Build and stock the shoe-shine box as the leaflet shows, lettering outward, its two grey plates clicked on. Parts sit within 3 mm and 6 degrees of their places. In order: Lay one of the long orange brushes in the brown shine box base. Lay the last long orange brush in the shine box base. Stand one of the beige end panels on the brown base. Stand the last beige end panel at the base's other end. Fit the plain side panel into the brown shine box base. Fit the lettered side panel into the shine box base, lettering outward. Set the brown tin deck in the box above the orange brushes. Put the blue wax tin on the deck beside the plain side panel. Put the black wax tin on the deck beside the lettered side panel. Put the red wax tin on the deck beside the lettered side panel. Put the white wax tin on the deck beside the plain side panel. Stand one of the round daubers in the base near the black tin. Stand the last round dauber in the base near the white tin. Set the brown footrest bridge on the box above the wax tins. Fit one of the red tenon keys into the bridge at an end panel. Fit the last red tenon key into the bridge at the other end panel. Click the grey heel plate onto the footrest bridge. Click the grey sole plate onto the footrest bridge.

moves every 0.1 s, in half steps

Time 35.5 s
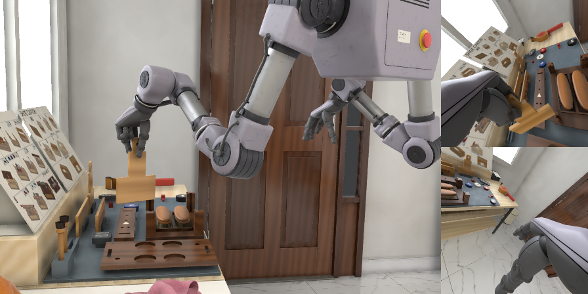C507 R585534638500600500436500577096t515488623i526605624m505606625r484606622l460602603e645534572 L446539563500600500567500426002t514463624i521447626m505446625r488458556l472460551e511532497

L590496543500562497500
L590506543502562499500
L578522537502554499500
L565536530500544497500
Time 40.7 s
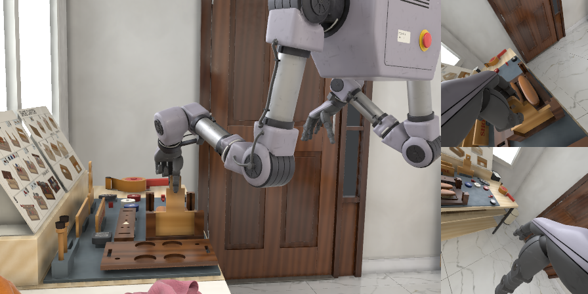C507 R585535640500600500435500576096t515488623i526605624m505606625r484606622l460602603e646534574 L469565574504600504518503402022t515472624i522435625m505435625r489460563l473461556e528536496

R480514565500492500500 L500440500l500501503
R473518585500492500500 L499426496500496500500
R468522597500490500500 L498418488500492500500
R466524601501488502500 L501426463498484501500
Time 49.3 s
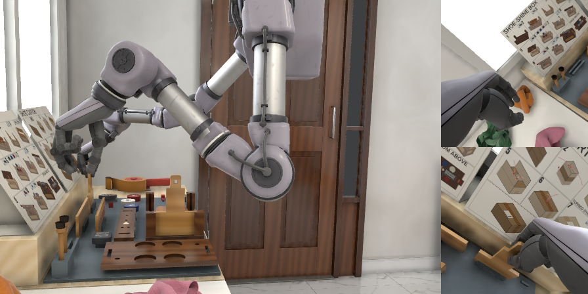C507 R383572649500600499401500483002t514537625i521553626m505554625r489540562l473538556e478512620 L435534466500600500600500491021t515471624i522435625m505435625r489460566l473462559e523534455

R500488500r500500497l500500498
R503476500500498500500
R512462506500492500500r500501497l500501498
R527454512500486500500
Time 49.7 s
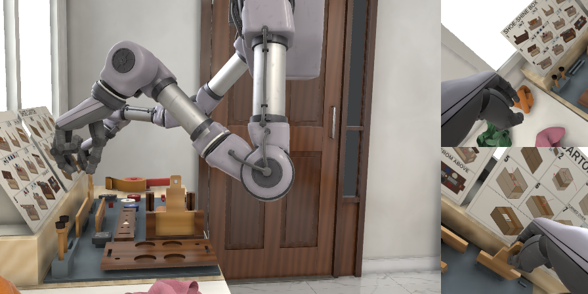C507 R384568649500600499402500482002t514537625i521553626m505554625r489540560l473538554e480513622 L435534466500600500600500491021t515471624i522435625m505435625r489460566l473462559e523534455

R555456520500472500500m500485492r500501498l500501498
R581460525500456500500
R597462525500446500500r500501498l500501498
R605462519499442498500
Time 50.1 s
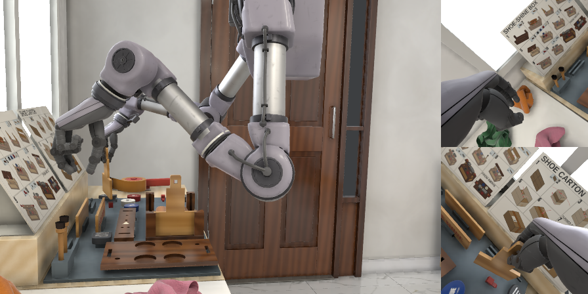C507 R400558654500600501411500454002t514537625i521553626m505554625r488542557l472539552e494514635 L435534466500600500600500491021t515471624i522435625m505435625r489460566l473462559e523534454

R604464509497440500500
R602466500497440500500
R603468492499438498500
R603470482499438498500
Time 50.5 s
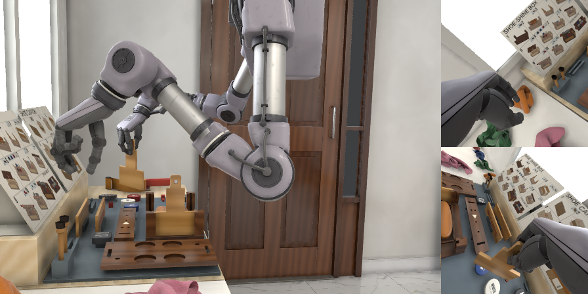C507 R420551654499600501436500423002t514537625i521553626m505554625r488542556l472540551e511509650 L435534466500600500600500491021t515471624i522435625m505435625r489460566l473462559e523534454

R599474470497440500500
R600476462496438498500
R596480454498440497500
R590484446499442498500
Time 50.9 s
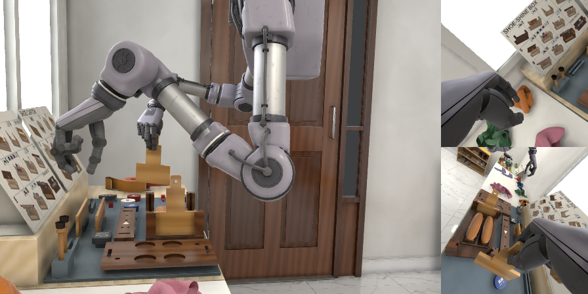C507 R444545646499600500482500402002t514537625i521553626m505554625r488542556l472540551e525499660 L435534466500600500600500491021t515471624i522435625m505435625r489460566l473462559e523534454

R580494444499448498500
R566506448496456498500
R541516465496472498500t507536481r500501500l500501500
R516520485499488498500
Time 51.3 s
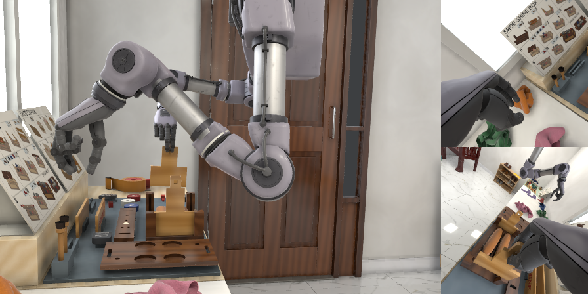C507 R457545635500600500513500401002t514537625i521553626m505554625r488542556l472540551e531497662 L435534466500600500600500491021t515471624i522435625m505435625r489460566l473462559e523534455

R505514496
hold
hold
hold
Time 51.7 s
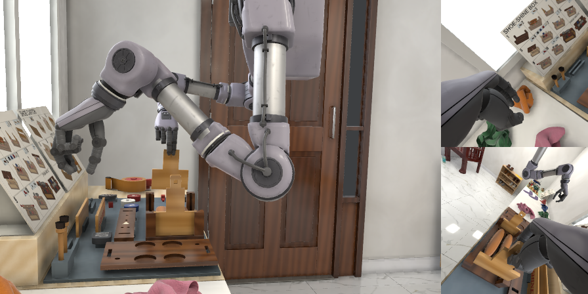C507 R459548634500600499516499401002t514537625i521553626m505554625r488543556l472541551e531499661 L435534466500600500600500491021t515471624i522435625m505435625r489460566l473462559e523534455

hold
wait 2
R497502500498500497500
R496504498496502495500
R496508498496504495500
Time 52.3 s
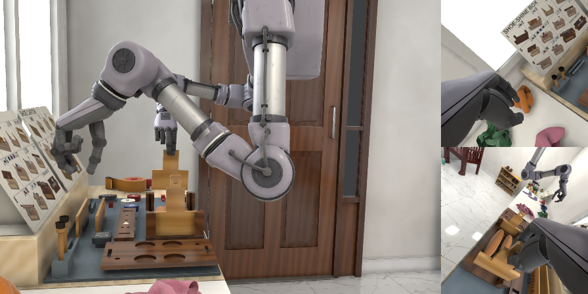C507 R458548634502600498515498401002t514537625i521553626m505554625r488543556l472541551e530501660 L435534466500600500600500491021t515471624i522435625m505435625r489460566l473462559e523534455

R497512500498502494500
R497510500
R499508498
R501506502
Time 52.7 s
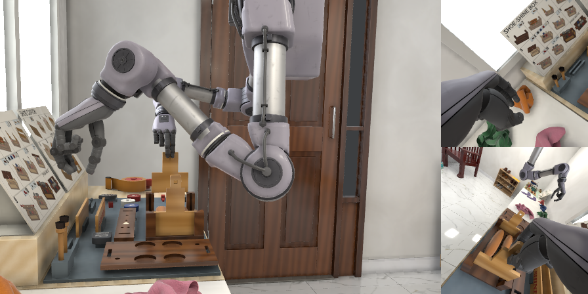C507 R458550634505600497514496401002t514537625i521553626m505554625r488543556l472541551e529504657 L435534466500600500600500491021t515471624i522435625m505435625r489460566l473462559e523534455

R501506502500502500500t508536482
R500506500
R500506500
hold
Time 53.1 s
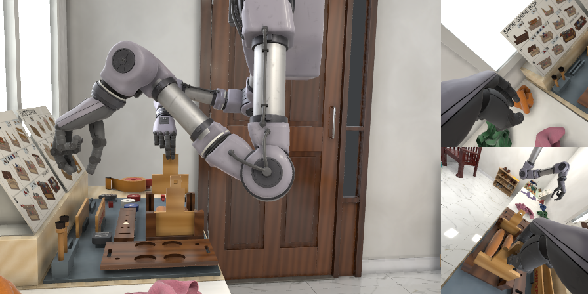C507 R458552634505600497513496401002t515537625i521553626m505554625r488543556l472541551e529505657 L435534466500600500600500491021t515471624i522435625m505435625r489460566l473462559e523534455

hold
R500500500
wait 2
R500510500
R500524500
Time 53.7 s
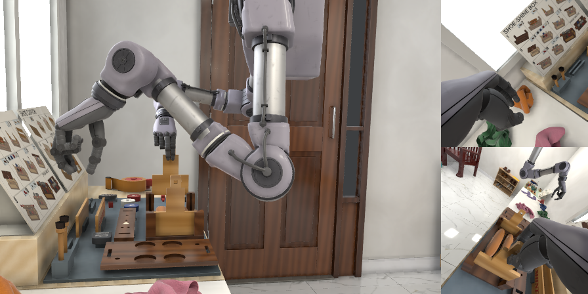C507 R458552634505600497513496401002t515537625i521553626m505554625r488543556l472541551e529505656 L435534466500600500600500491021t515471624i522435625m505435625r489460566l473462559e523534455

R500542500
R500556500
R499556498
R499546498
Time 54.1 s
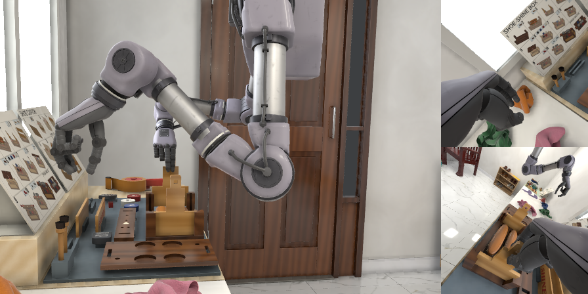C507 R458563634505600496513496401002t515537625i521553626m505554625r488543556l472541551e528513649 L435534466500600500600500491021t515471624i522435625m505435625r489460566l473462559e523534455

R500530500
R501518502
hold
R500502500
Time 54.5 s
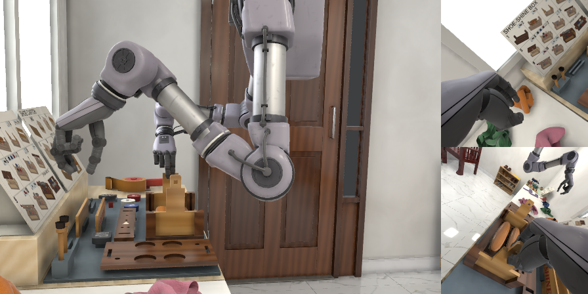C507 R458568634505600497513496401002t515537625i521553626m505554625r488543556l472541551e528515647 L435534466500600500600500491021t515471624i522435625m505435625r489460566l473462559e523534455

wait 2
Rt504520493i499488496m500492496
R500500500t500500499i500501500m500499500
Rt500499500m500501500
hold
Rt500501500i500502501m500501500
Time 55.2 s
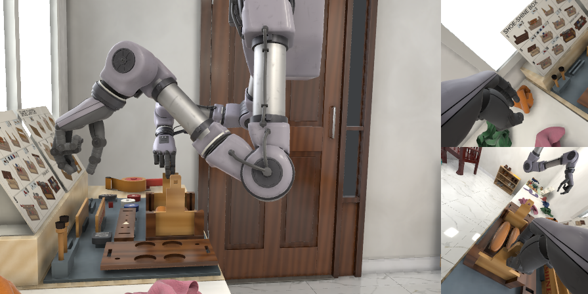C507 R458568634505600497513496401006t514533625i521553626m505555625r488543556l472541551e528515647 L435534466500600500600500491021t515471624i522435625m505435625r489460566l473462559e523534455

Rt500501500m500502500
Rt501497499i501508500m500505500
Rt501494499i501513497m500508500r500498505l500498504
Rt501498499i501508499m500503500r500499505l500499504
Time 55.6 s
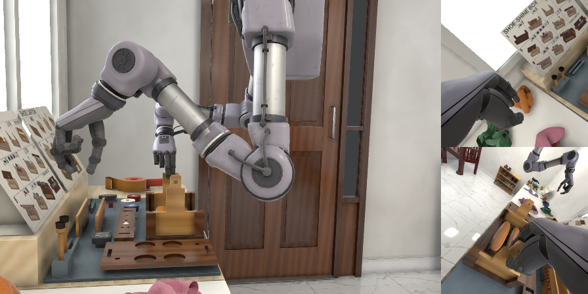C507 R458568634505600497513496401014t515531624i522560626m505560625r488542557l472540552e528515647 L435534466500600500600500491021t515471624i522435625m505435625r489460566l473462559e523534455

R500492500t500501500i500501499m500501500r500499505l500499504
R500482500t500503500m500498500r500499505l500499504
R500460500t500503500r500499505l500499504
R500436500i500498500r500499504l500499503
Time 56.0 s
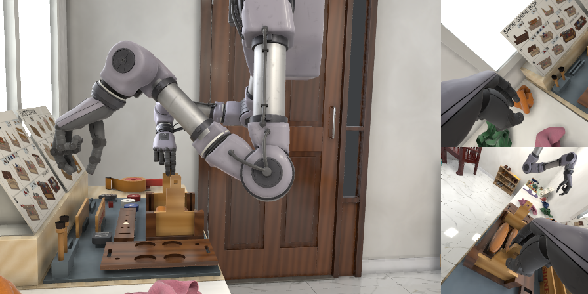C507 R458563634505600497513496401013t515532624i522561625m505560625r489541564l473538558e528513649 L435534466500600500600500491021t515471624i522435625m505435625r489460566l473462559e523534455

R493424498498502501500
R487432493497508500500
R467454481494524499500
R445482467490538500500
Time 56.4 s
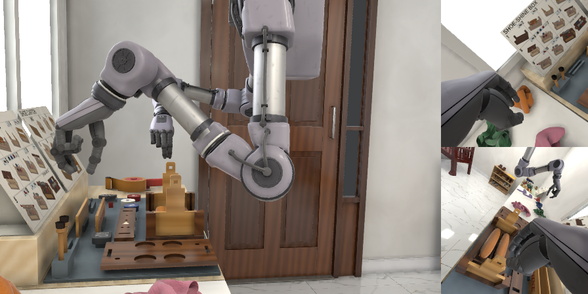C507 R454549632504600495505495400012t515533624i522560625m505560625r489540566l473538559e528505656 L435534466500600500600500491021t515471624i522435625m505435625r489460566l473462559e523534455

R428504458488550502500
R419520452488556504500
R419530452489556506500
R417538451491558507500
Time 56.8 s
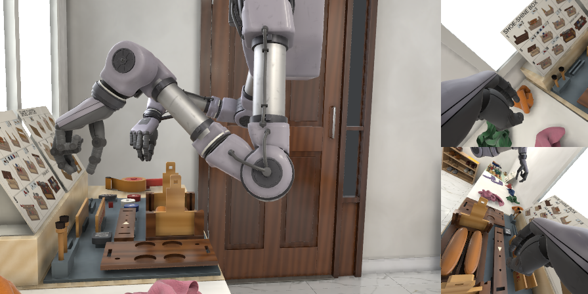C507 R437553622498599486466486407012t515533624i522560625m505560625r489540566l473538559e523515647 L435534466500600500600500491021t515471624i522435625m505435625r489460566l473462559e523534455

R419542449491558507500
R419544449492558509500
R419546449493558511500
R419548449496558511500
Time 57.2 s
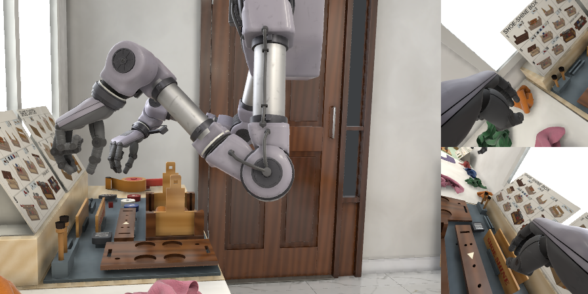C507 R419562611486597482431477431012t515533624i522560625m505560625r489540566l473538559e520528626 L435534466500600500600500491021t515471624i522435625m505435625r489460566l473462559e523534455

R419550449496558511500
R420550448497558512500
R429550452499554511500
R437546456500548510500
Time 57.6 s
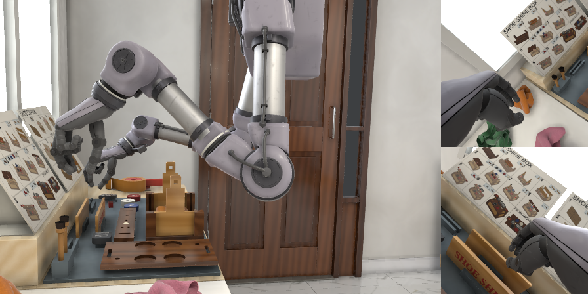C507 R401572601472595487411469466012t515533624i522560625m505560625r489540566l473538559e514535599 L435534466500600500600500491021t515471624i522435625m505435625r489460566l473462559e523534455

R451534467502536509500
R470522478502522506500
R486512488502512503500
hold
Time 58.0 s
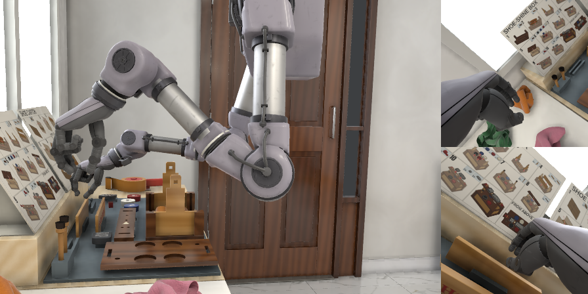C507 R393577596467594493408466483012t515533624i522560625m505560625r489540566l473538559e510535587 L435534466500600500600500491021t515471624i522435625m505435625r489460566l473462559e523534455

hold
hold
hold
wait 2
R498512501
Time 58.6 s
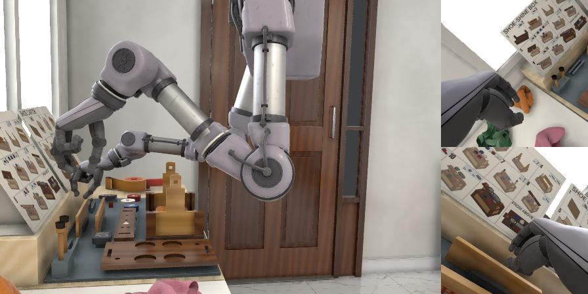C507 R393577596466594494408466484012t515533624i522560625m505560625r489540566l473538559e510535586 L435534466500600500600500491021t515471624i522435625m505435625r489460566l473462559e523534455

R498526501
R500536503
R500540503
R500538500
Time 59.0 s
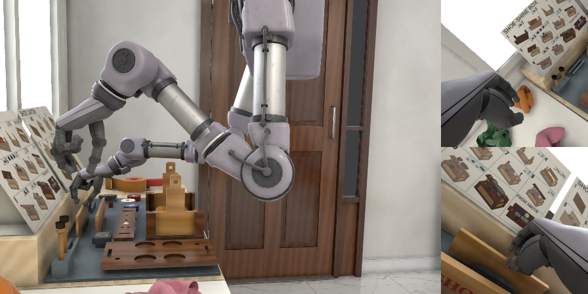C507 R393585596466594494407466484012t515533624i522560625m505560625r489540566l473538559e509535587 L435534466500600500600500491021t515471624i522435625m505435625r489460566l473462559e523534455

R500530500
R500520500
R500510500
R500504500
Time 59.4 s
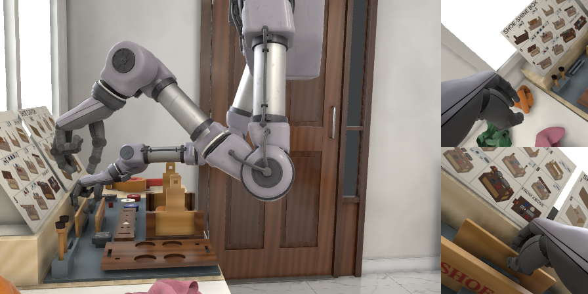C507 R393589597466594494408466484012t515533624i522560625m505560625r489540566l473538559e508534588 L435534466500600500600500491021t515471624i522435625m505435625r489460566l473462559e523534455

hold
hold
Rt500501500i500499500m500498500
Rt500504500i500496500m500495500
Ri500496500m500495500
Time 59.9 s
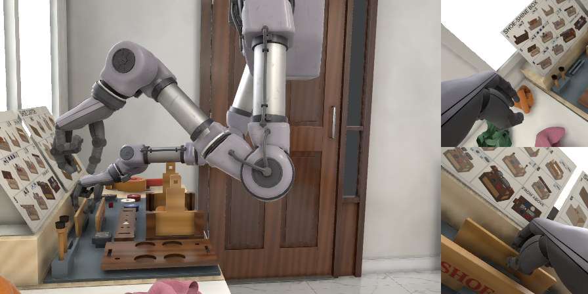C507 R393590596466594494408466484008t515534624i521558625m505557626r489540566l473538559e508534588 L435534466500600500600500491021t515471624i522435625m505435625r489460566l473462559e523534455

Rt500499500i500495500m500495500
Ri500495500m500500499
Rt501510497i500497499m500496498
Rt503527490i499491495m500489494r500500497l500500498
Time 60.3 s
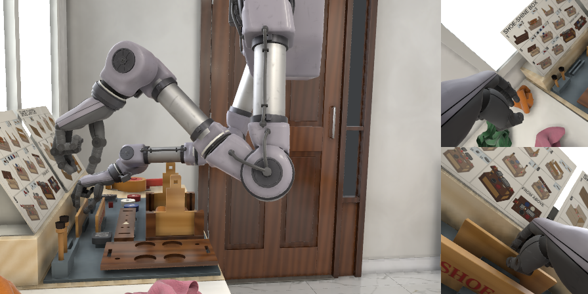C507 R393590596466594494407466484005t515535624i521555625m505555625r489540566l473538559e508534588 L435534466500600500600500491021t515471624i522435625m505435625r489460566l473462559e523534455

Rt505539481i499484492m500483491
Rt506539478i498481490m500481488r500500497l500500497
Rt506538479m500480488r500500497
Rl500500498
Rr500500497l500500498
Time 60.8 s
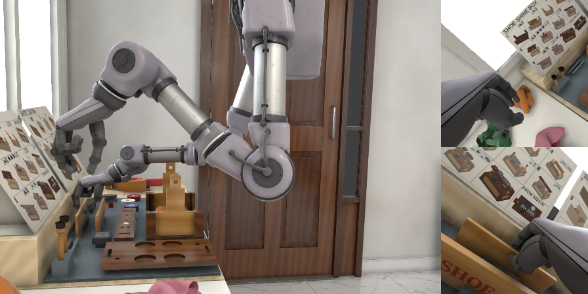C507 R393590596467594494407466484002t515538623i521555625m505555625r489540561l473538556e508534588 L435534466500600500600500491021t515471624i522435625m505435625r489460566l473462559e523534455

Rr500501497l500500498
hold
Rt506537480r500501497l500501498
hold
hold
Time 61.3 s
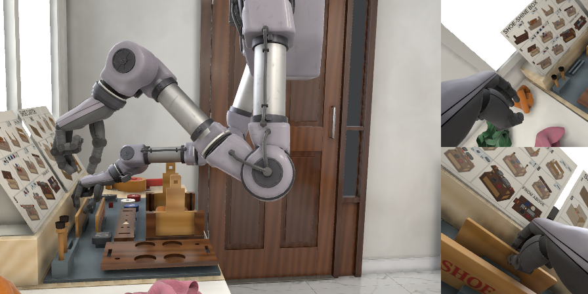C507 R393590596467594494407466484002t515538624i521555625m505555625r488542557l473539552e508534588 L435534466500600500600500491021t515471624i522435625m505435625r489460566l473462559e523534455

R497486500r500501499l500501498
R497472500
R500450500
R508428501502500499500
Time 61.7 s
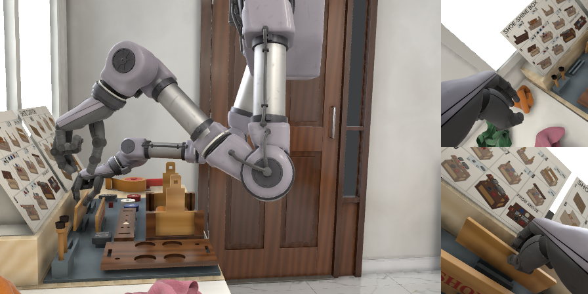C507 R393581597466594494407466484002t515537624i521554625m505554625r488543556l472540551e509535587 L435534466500600500600500491021t515471624i522435625m505435625r489460566l473462559e523534455

R532420502502500493500
R559420504501500489500
R580434508503500485500
R591454509503500482500
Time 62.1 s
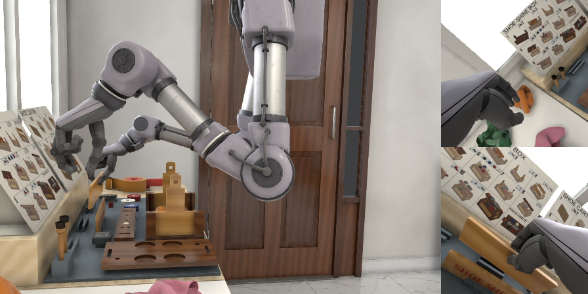C507 R408566598475597496405475483002t515537624i521554624m505553624r488543556l472540551e518536585 L435534466500600500600500491021t515471624i522435625m505435625r489460566l473462559e523534454

R600472507502500480500
R603488507502500480500
R607496509504500479500
R604500509504498479500
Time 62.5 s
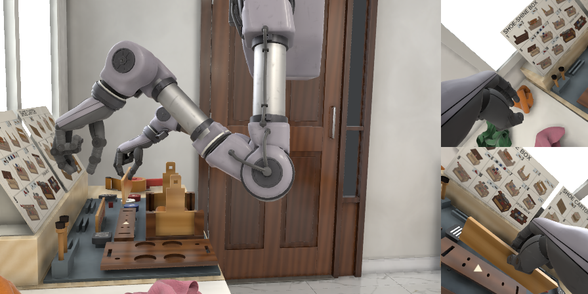C507 R430563599489599499402489483002t515537624i521554624m505553624r488543556l472540551e532537585 L435534466500600500600500491021t515471624i522435625m505435625r489460566l473462559e523534454

R596504508504498479500
R582508506503500482500
R552512505501500489500
R528516503499500493500
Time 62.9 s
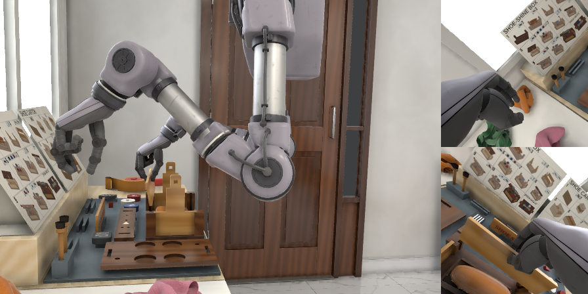C507 R446565600499600500402499483002t515537624i521554624m505553624r488543556l472540551e544536586 L435534466500600500600500491021t515471624i522435625m505435625r489460566l473462559e523534454

R510510503
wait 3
R500500500
hold
hold
R500500500501498504500
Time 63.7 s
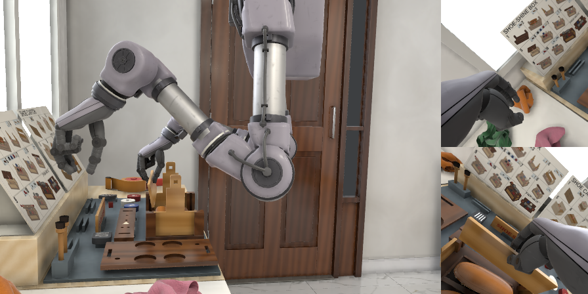C507 R446566601500600500401500483002t515537624i521554624m505553624r488543556l472540551e545536586 L435534466500600500600500491021t515471624i522435625m505435625r489460566l473462559e523534455

R502498499499496511500
R503500500497494518500
R504500502496494521500
R504500502497494518500
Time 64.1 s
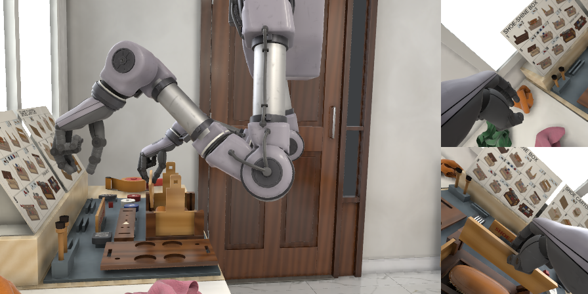C507 R446566601488599498403488479002t515537624i521554624m505553624r488543556l472540551e552535590 L435534466500600500600500491021t515471624i522435625m505435625r489460566l473462559e523534455

R503498500496496514500
R500498500499498508500
hold
hold
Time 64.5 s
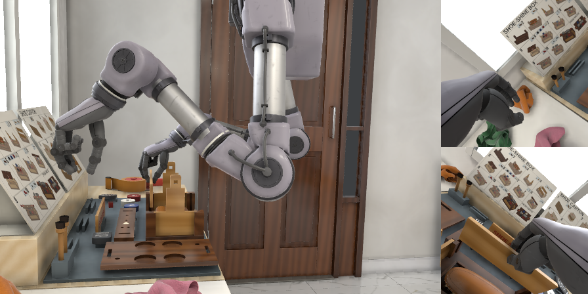C507 R446566601482598497404481477002t515537624i521554624m505553624r488543556l472540551e556534593 L435534466500600500600500491021t515471624i522435625m505435625r489460566l473462559e523534455

hold
hold
hold
hold
R494502499499500493500
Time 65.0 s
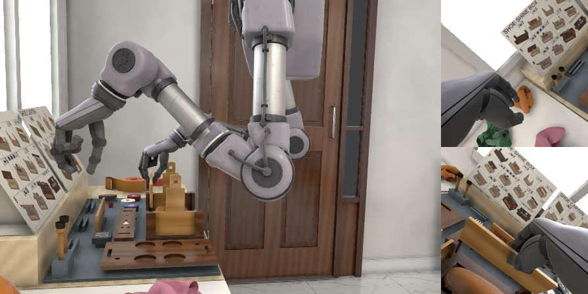C507 R446566601482598497404482477002t515537624i521554624m505553624r488543556l472540551e556534593 L435534466500600500600500491021t515471624i522435625m505435625r489460566l473462559e523534455

R490506497500500487500
R488510497502500486500
R490514497503500488500
R496512501502500493500
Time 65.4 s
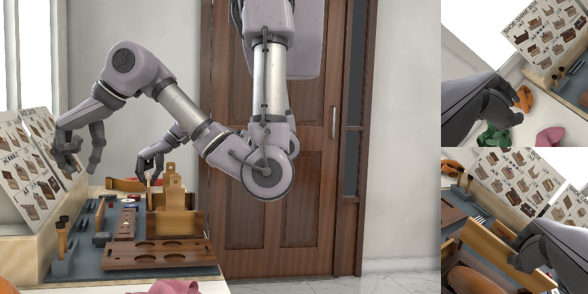C507 R444568600492600498403491477002t515537624i521554624m505553624r488543556l472540551e549535590 L435534466500600500600500491021t515471624i522435625m505435625r489460566l473462559e523534455

R498508501500500497500
R498504501
R497502500
R496502498
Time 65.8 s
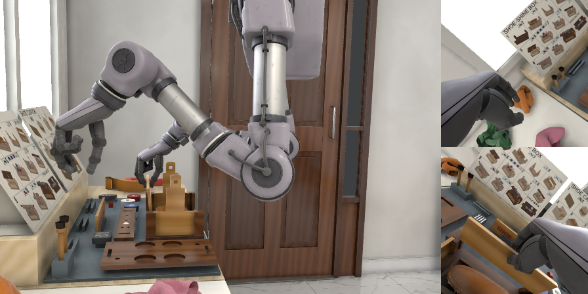C507 R444569600492600498403492477002t515537624i521554624m505553624r488543556l472540551e548536590 L435534466500600500600500491021t515471624i522435625m505435625r489460566l473462559e523534455

R496502498
R499500498500500503500
R503502500499500508500
R511504501498500514500
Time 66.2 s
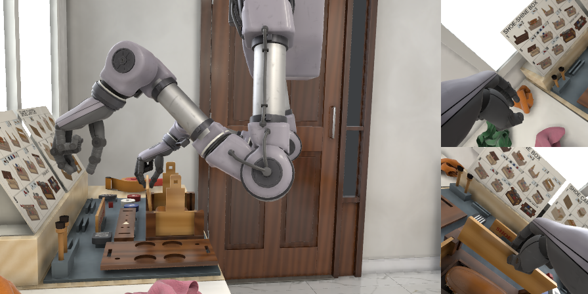C507 R444570600489599498403488477002t515537624i521554624m505553624r488543556l472540551e549535590 L435534466500600500600500491021t515471624i522435625m505435625r489460566l473462559e523534455

R517506502497500515500
R512506503497500512500
hold
hold
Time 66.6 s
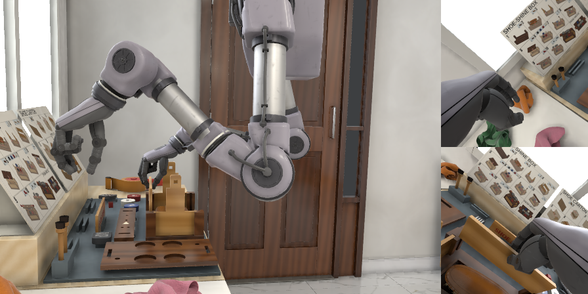C507 R446570601482598496404481477002t515537624i521554624m505553624r488543556l472540551e556533593 L435534466500600500600500491021t515471624i522435625m505435625r489460566l473462559e523534455

R500500497t506538479i499483492m500481488l500501500
hold
hold
hold
R500494497502500499500
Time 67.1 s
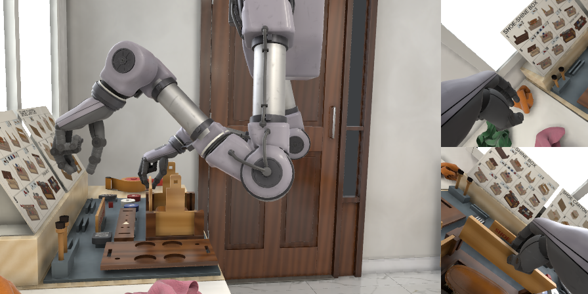C507 R446570601482598496404481477002t515537624i521554624m505553624r488543556l472540551e556533593 L435534466500600500600500491021t515471624i522435625m505435625r489460566l473462559e523534455

R500488497503500500500
R500484497504500502500
R501484502504500502500
R501490502504500502500
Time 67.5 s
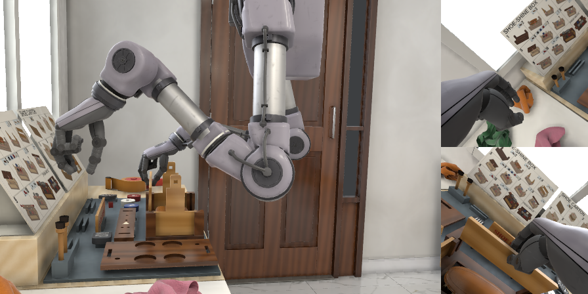C507 R446567600481598499405481477002t515537624i521554624m505553624r488543556l472540551e556534591 L435534466500600500600500491021t515471624i522435625m505435625r489460566l473462559e523534455

hold
hold
hold
hold
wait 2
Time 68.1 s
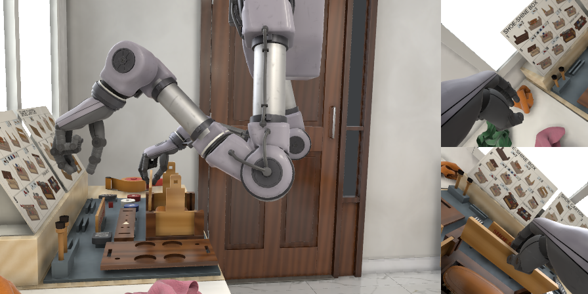C507 R446567601481598500405481477002t515537624i521554624m505553624r488543556l472540551e556534590 L435534466500600500600500491021t515471624i522435625m505435625r489460566l473462559e523534455

R503500500497498505500
R506502501493498511500
R508506504493498513500
R510510503493498513500
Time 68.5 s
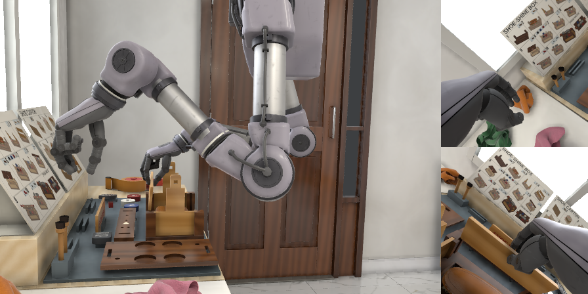C507 R447567601474597496406474476002t515537624i521554624m505553624r488543556l472540551e560532595 L435534466500600500600500491021t515471624i522435625m505435625r489460566l473462559e523534455

R506508501
R501506502
R500504500
hold
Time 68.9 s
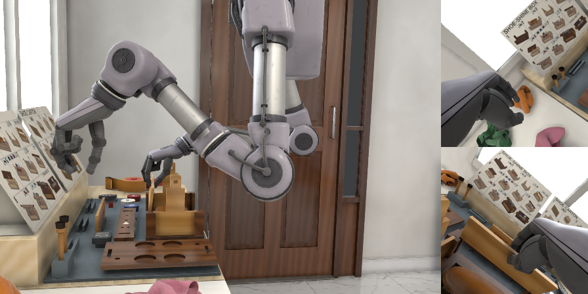C507 R448569601471596494407471476002t515537624i521554624m505553624r488543556l472540551e563531597 L435534466500600500600500491021t515471624i522435625m505435625r489460566l473462559e523534455

R506502501
R506502501
R500502500500500497500
R494502499501500492500
